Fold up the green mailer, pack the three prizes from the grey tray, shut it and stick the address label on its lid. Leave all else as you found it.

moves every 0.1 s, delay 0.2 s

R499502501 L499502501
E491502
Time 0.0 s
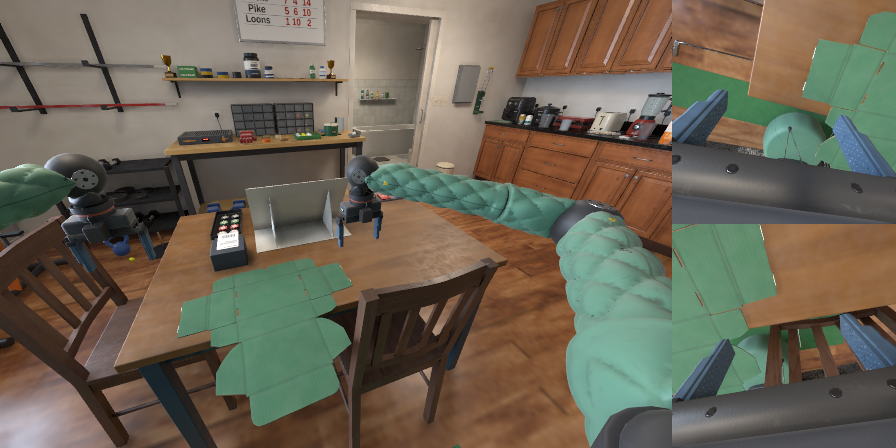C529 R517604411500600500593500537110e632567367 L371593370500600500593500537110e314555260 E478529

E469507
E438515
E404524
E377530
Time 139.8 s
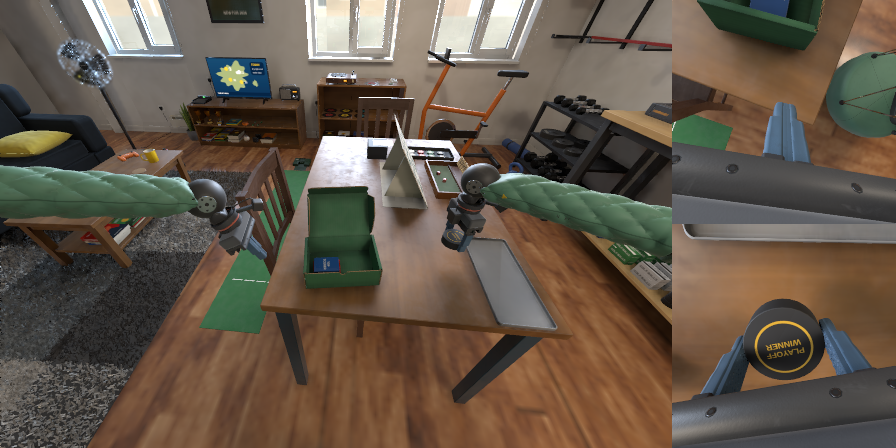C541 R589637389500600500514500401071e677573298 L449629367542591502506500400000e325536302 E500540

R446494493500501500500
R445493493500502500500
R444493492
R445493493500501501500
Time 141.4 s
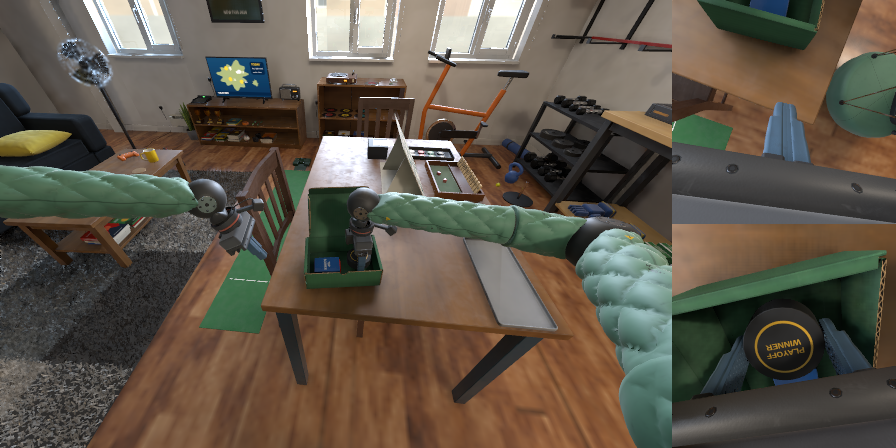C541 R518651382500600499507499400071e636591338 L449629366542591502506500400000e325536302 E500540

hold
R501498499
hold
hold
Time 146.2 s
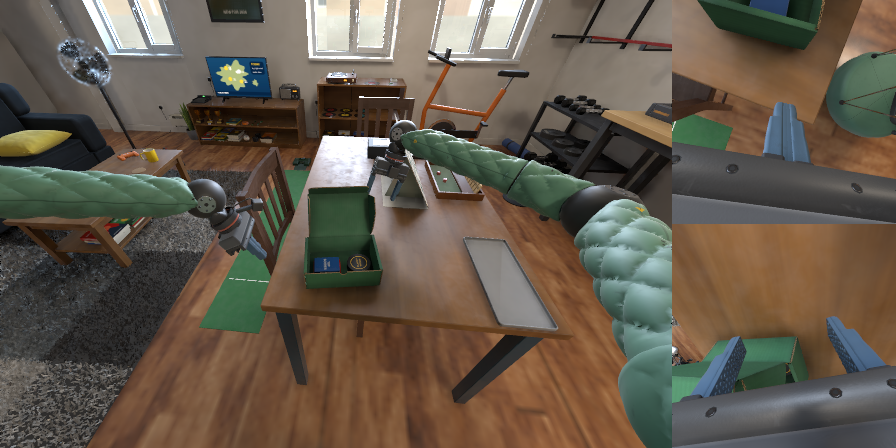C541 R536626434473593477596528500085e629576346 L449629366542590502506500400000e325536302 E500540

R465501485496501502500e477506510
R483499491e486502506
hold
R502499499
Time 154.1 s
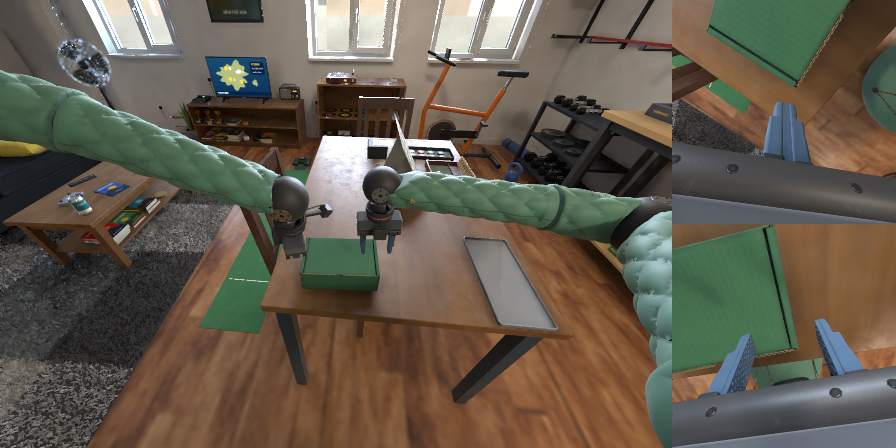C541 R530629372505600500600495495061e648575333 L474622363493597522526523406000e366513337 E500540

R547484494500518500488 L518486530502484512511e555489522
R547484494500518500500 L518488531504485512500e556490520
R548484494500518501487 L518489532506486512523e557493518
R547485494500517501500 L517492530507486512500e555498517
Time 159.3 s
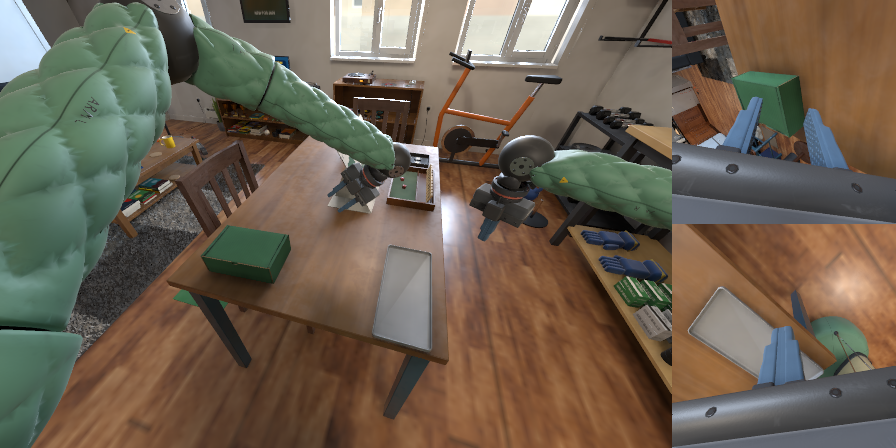C541 R593611365500600500565500424000e683562278 L498611404432571515555564446045e431505358 E500540

B498449513
B498449513
B498450513
B499451512
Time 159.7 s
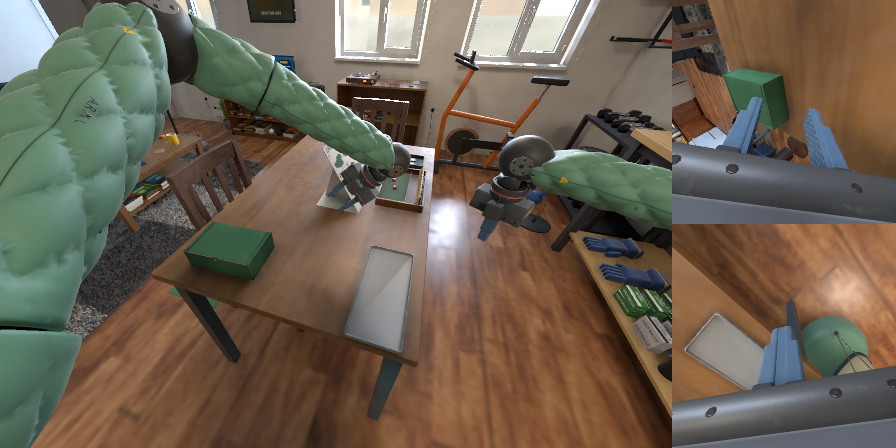C541 R593611365500600500565500424000e683562279 L497611404432571515555564446045e431505358 E500540

B499452512
B498455511
B498456511
B498460510
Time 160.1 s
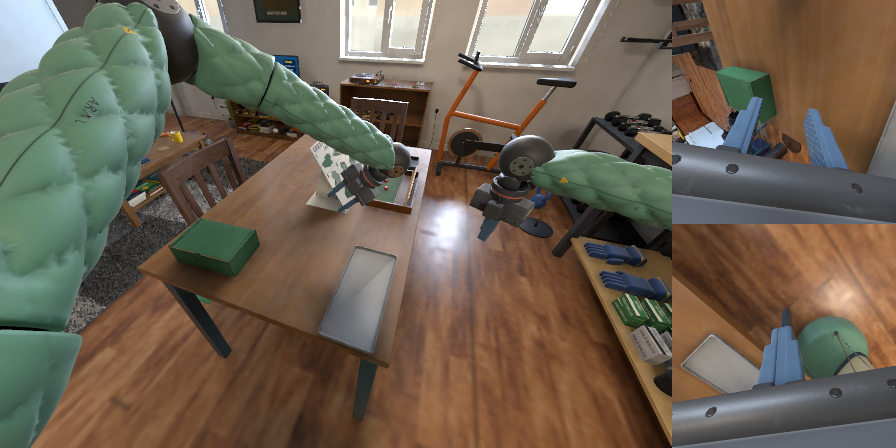C541 R593611365500600500565500424000e683562279 L498611404432571515555564446045e431505358 E500540

B498461510
B499463509
B499465509
B499469508
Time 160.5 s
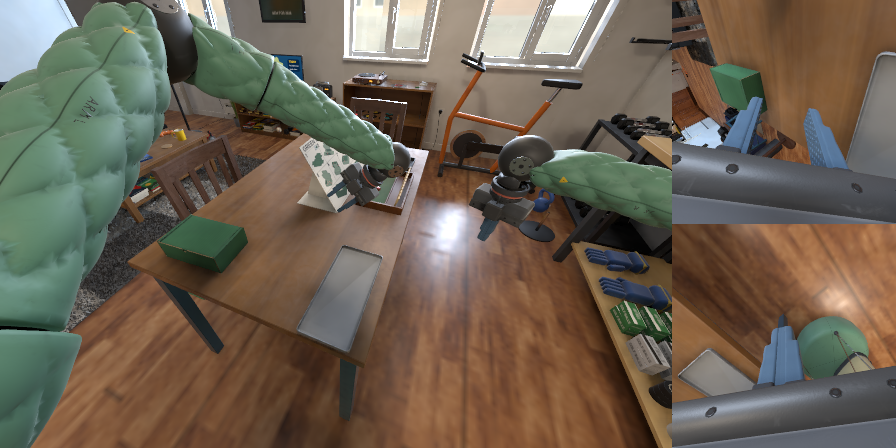C541 R593610365500600500565500424000e683562279 L497611404432571515555564447045e431505358 E500540

B499471507
B499473506
B498476506
B499480505
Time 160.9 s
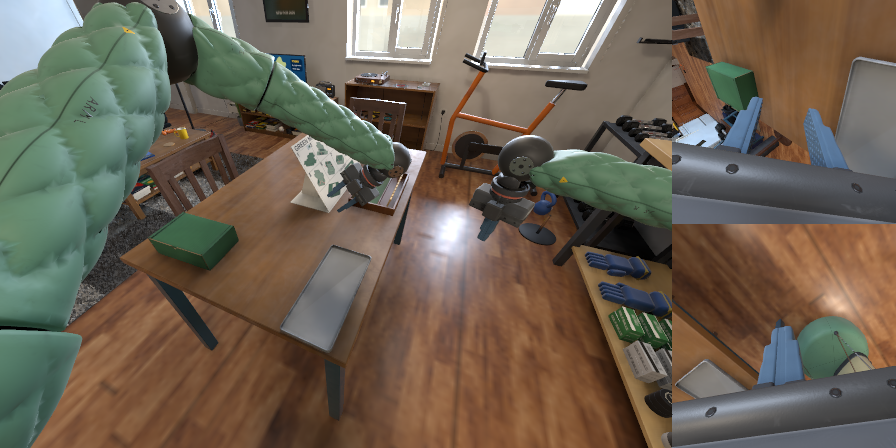C541 R593611365500600500565500424000e683562279 L497611404432571515555564446045e431505358 E500540

B499483504
B499486504
B500489503
L499498499 B500492502
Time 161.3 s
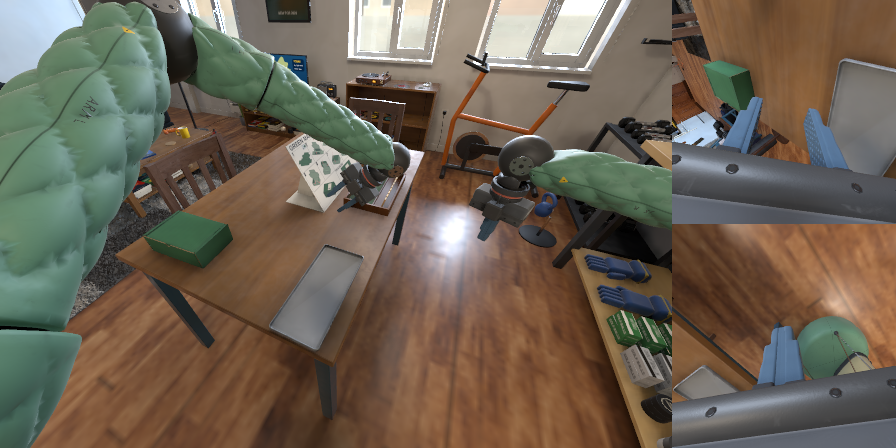C541 R593611365500600500565500424000e685562280 L497611404432571515555564447045e432505357 E500540

B500495501
hold
B501496502
B503490504
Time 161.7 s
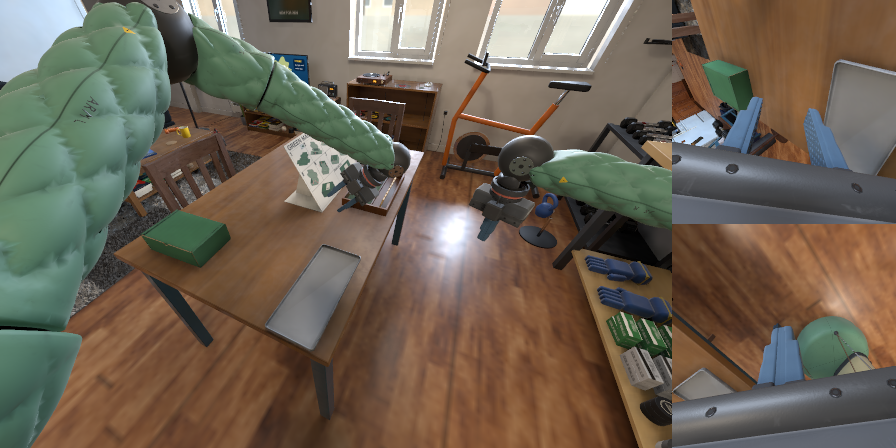C541 R593611365500600500565500424000e685562279 L497611404432571515555564446045e432505357 E500540

B506484506
B508478508
B510472510
B512467512
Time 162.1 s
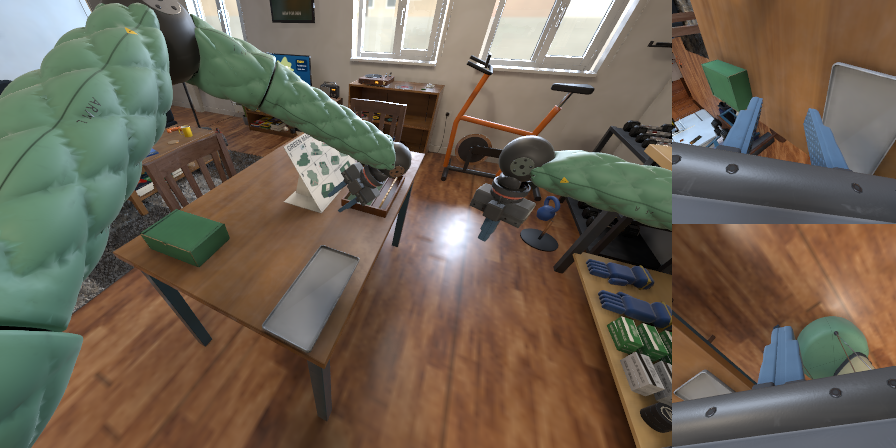C541 R594610365500600500565500424000e685562279 L498611405432571515555564447045e434506358 E500540

B513463514
B515459515
B516456516
B518452518
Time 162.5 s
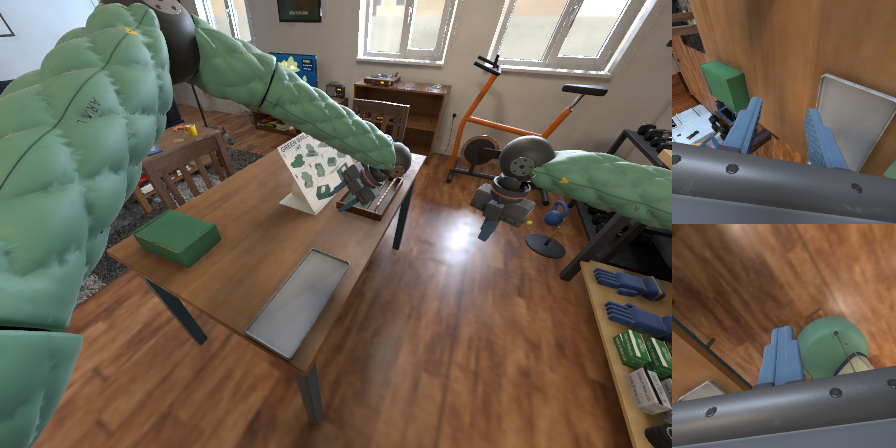C541 R593611365500600500565500424000e684562277 L498611404431571515555564446045e432505357 E500540

B518451517
B518450517
B518449519
B517452518
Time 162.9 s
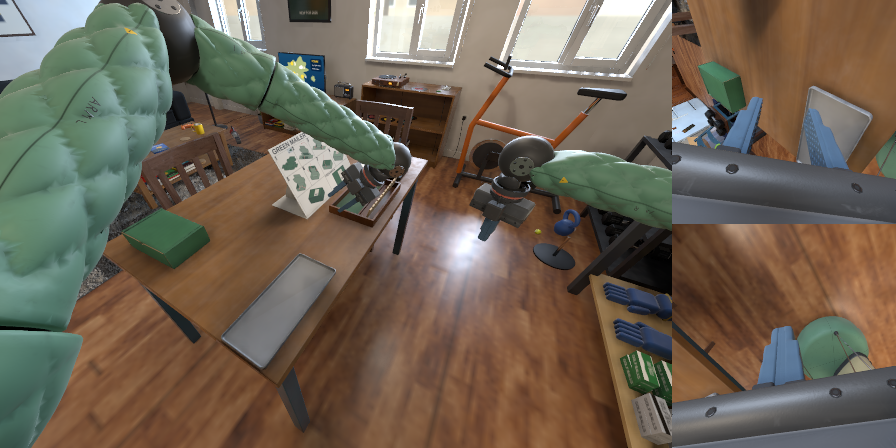C541 R593611365500600500565500424000e683562277 L498611404432571515555564446045e432505357 E500540

B517453517
B517454516
B516458515
B514461514
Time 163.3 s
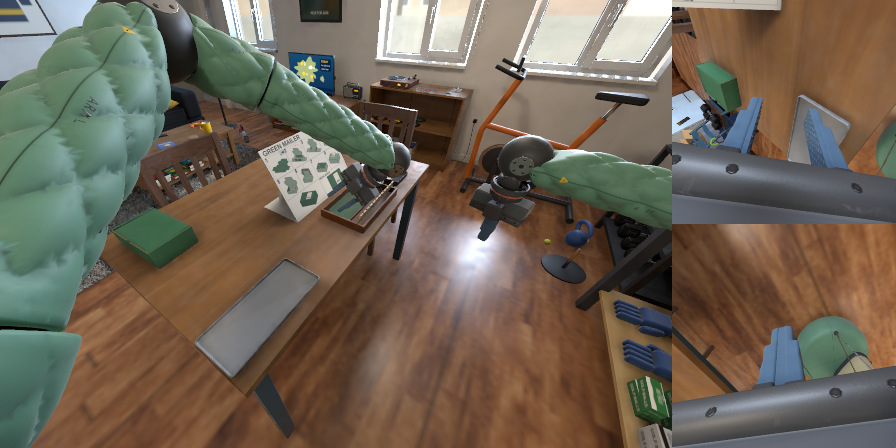C541 R593610365500600500565500424000e683562277 L497611404432571515555564447045e431505357 E500540

B512467512
B510471511
B508477509
B506482507
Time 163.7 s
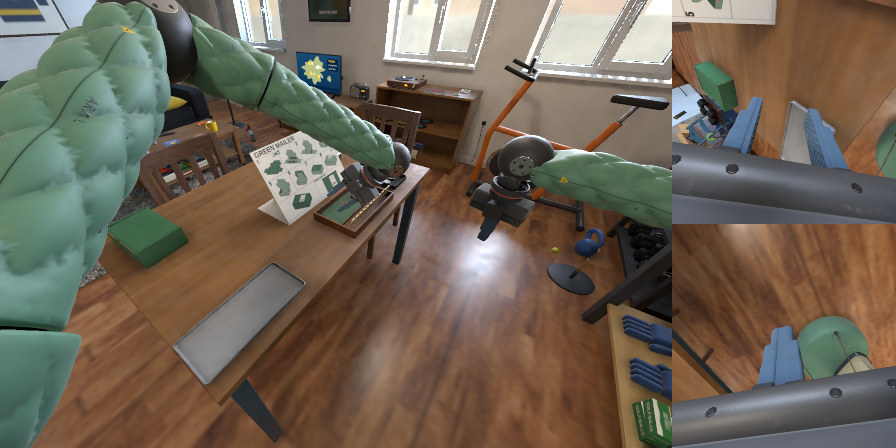C541 R592611365500600500565500424000e683562278 L497611404431571515555564446045e431505357 E500540

B504489504
B502494502
B502498500
B503498500
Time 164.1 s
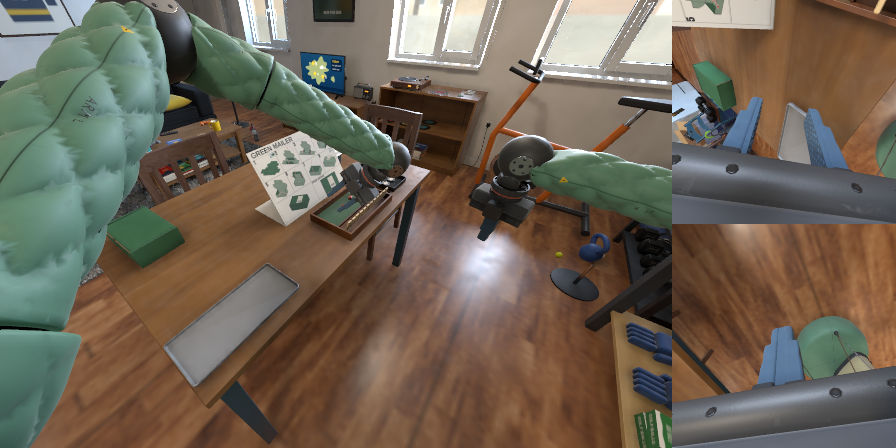C541 R592611365500600500565500424000e684562279 L497611404431571515555564446045e432505357 E500540

B506496501
B509493502
B511491502
B514489503
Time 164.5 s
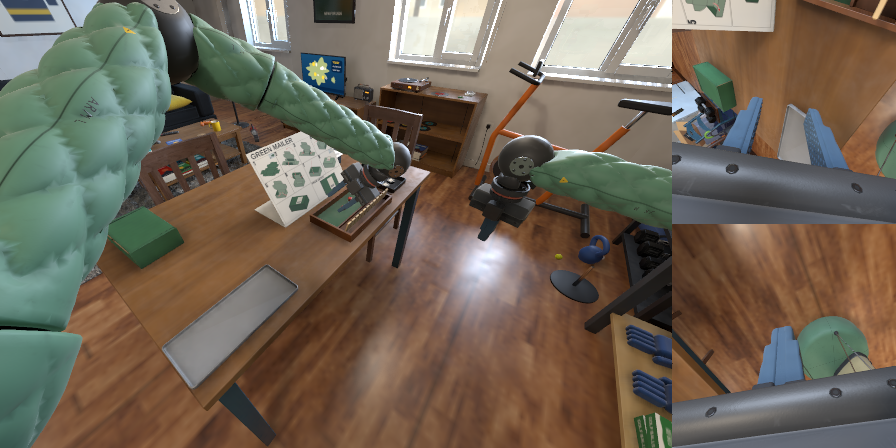C541 R593610365500600500565500424000e685562279 L498610405432571515555564447045e433505358 E500540

B517487503
B519486503
B521484504
B524481505
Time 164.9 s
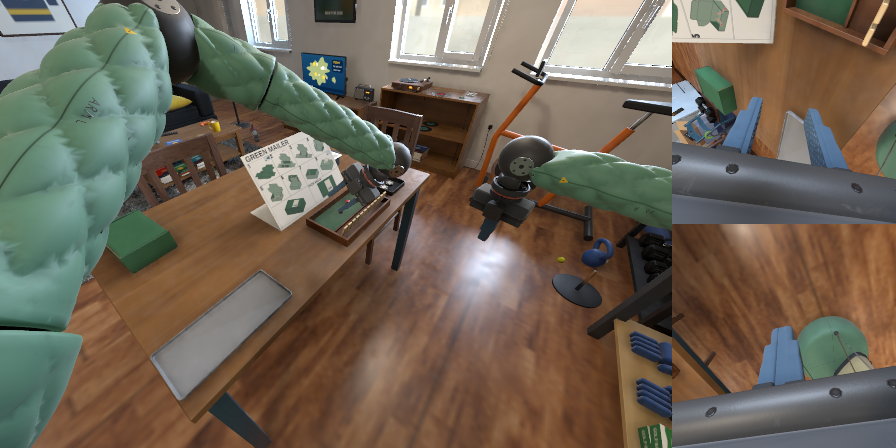C541 R593611365500600500565500424000e685562279 L498611405432571515555564446045e433505358 E500540

B526480505
B527479505
B529477505
B531476505
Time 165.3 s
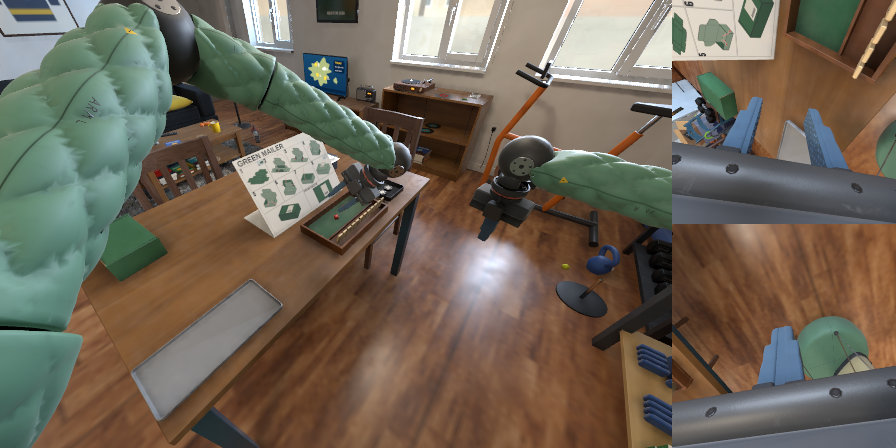C541 R593611365500600500565500424000e685562280 L498611405432571515555564446045e433506358 E500540

B532475505
B533474506
B534474506
B535473506
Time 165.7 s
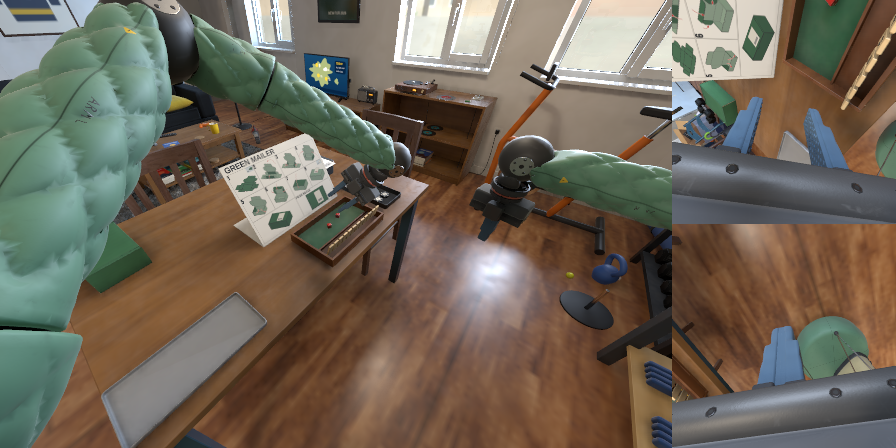C541 R593611365500600500565500424000e684562277 L498611404432571515555564446045e432505356 E500540

B536472507
B536472507
B536472506
B536472506
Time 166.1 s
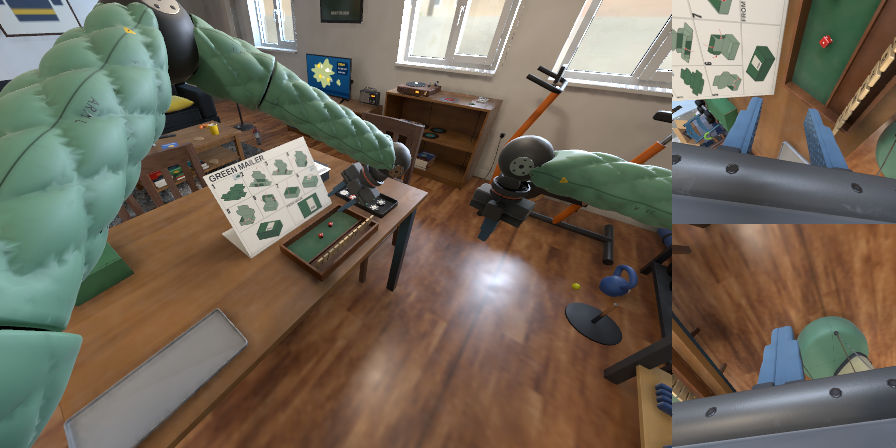C541 R593611365500600500565500424000e684562277 L498611404432571515555564446045e432505356 E500540

B536472507
B535473507
B535473506
B533474506
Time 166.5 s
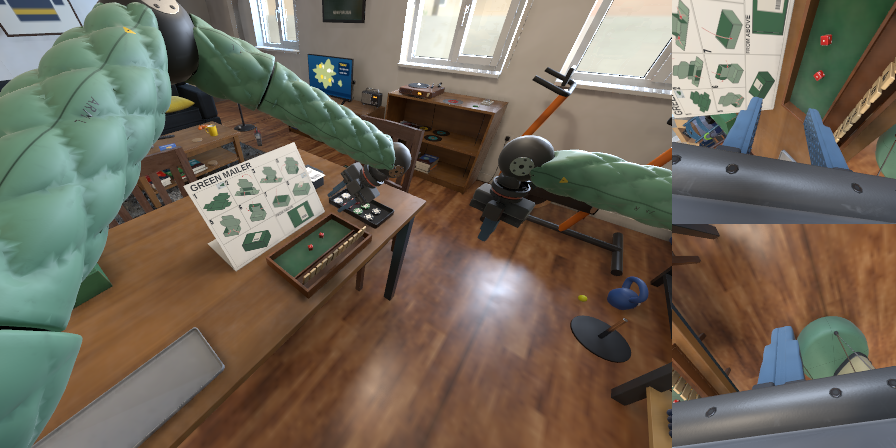C541 R593611365500600500565500424000e685562279 L498611404432571515555564446045e433505357 E500540

B532475506
B531476506
B530477505
B528478505
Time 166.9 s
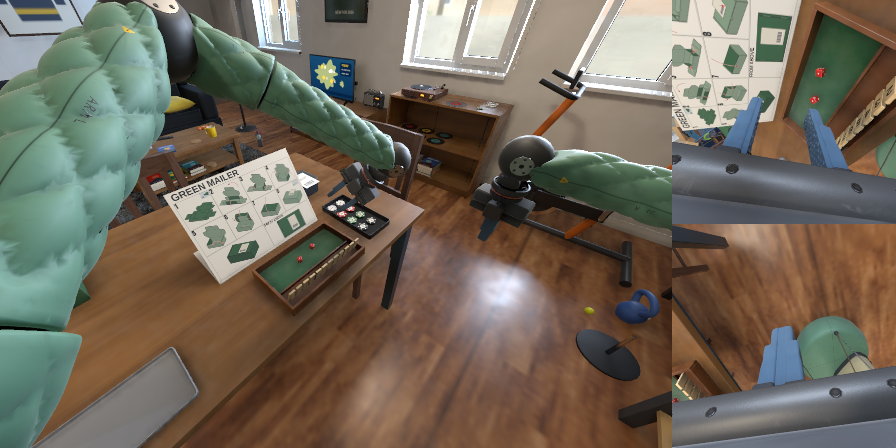C541 R593611365500600500565500424000e684562277 L498611404432571515555564446045e432505356 E500540

B526480505
B525481504
B522483504
B520484504
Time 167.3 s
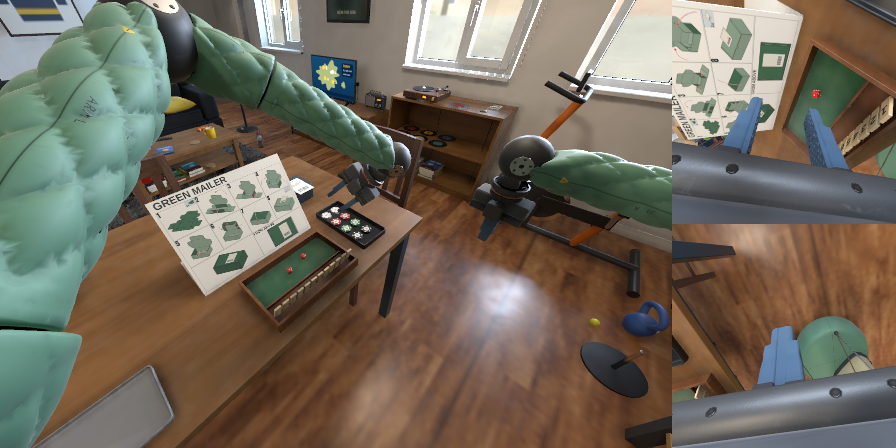C541 R593611365500600500565500424000e684562277 L497611404431571515555564446045e432505356 E500540

B517487503
B515489502
B511491502
B509492502
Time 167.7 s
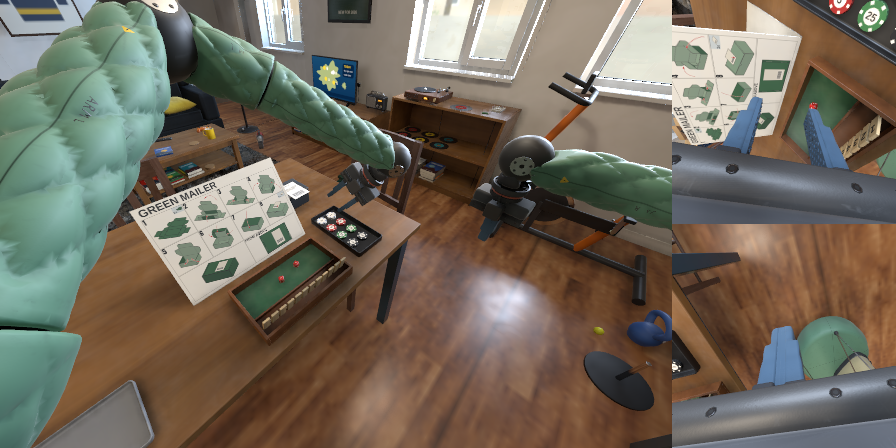C541 R593611365500600500565500424000e684562278 L497611404431571515555564446045e432505356 E500540

B507494501
B504497501
hold
hold
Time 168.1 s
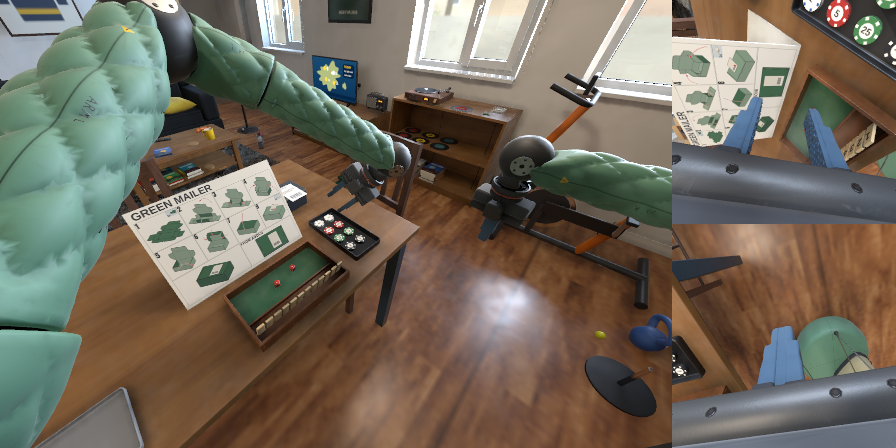C541 R593611365500600500565500424000e685562279 L497611404432571515555564446045e432505357 E500540

hold
hold
hold
L489507516
